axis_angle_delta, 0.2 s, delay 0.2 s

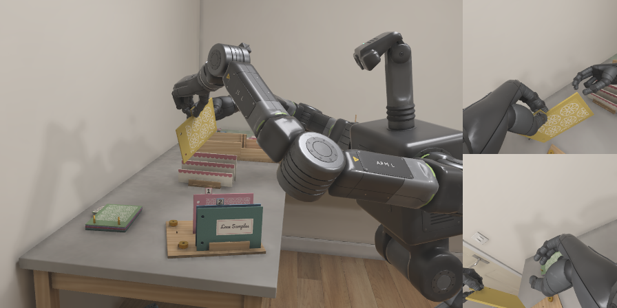R 543 -276 293, 47 83 -29, 85 -51 -10, 28, tips 15 25 124, 24 68 125, 6 68 126, -10 40 66, -21 39 59. L 567 -120 329, -6 -51 -86, -79 55 -27, 0, tips 15 -41 123, 23 -52 125, 7 -52 125, -11 -42 56, -22 -42 51. Base. Camera 633 942 477, -15 -96 -23, -99 15 4

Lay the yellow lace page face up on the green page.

right position: -2.6 0.4 2.6; rotation: -0.32 -0.85 0.42 13.0; gripper: 2.7; thumb: 0.0 0.0 0.0; index: 0.0 0.0 0.0; ring: 0.0 0.0 0.0; little: 0.0 0.0 -0.1
left position: 2.1 0.4 1.6; rotation: -0.33 0.38 0.86 14.3; thumb: 0.6 -3.9 -2.4; index: -0.5 2.1 -1.2; middle: -0.3 2.0 -1.4; ring: 0.0 0.0 0.0; little: 0.0 0.0 0.0
